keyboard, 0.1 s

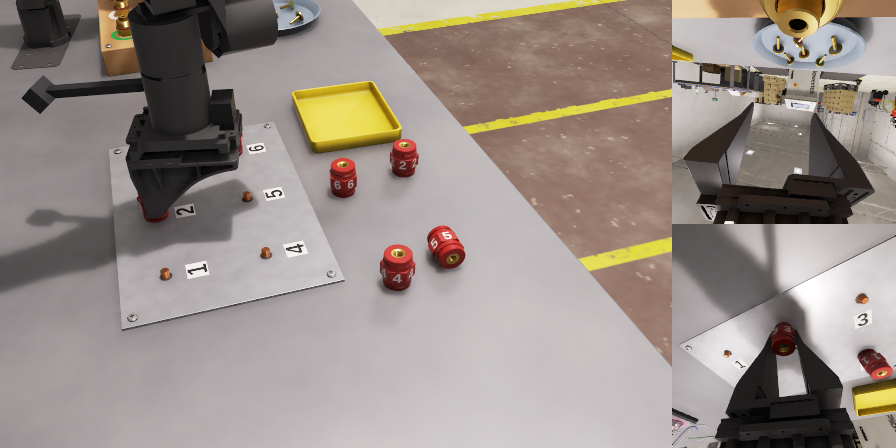R -193 410 555, 1 100 0, -5 0 100, 27. L -162 328 1043, 89 46 4, -2 -7 100, 75. Camera 435, -1 63 78, 100 2 0

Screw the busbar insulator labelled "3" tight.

R> e13 x3
